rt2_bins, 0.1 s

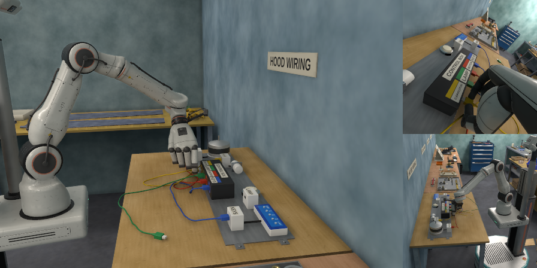R 587 16 20, 12 -5 -99, -20 -98 3, 3, tips 24 48 154, 26 81 156, 9 64 90, -14 61 80, -32 59 73. Base. Camera 251 -1172 483, 29 93 -24, 95 -30 -2

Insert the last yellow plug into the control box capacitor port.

0 129 128 128 128 128 128 254 128 128 128 128 128 128 128 128 128 128 128 128 128 128 128 128 128 128
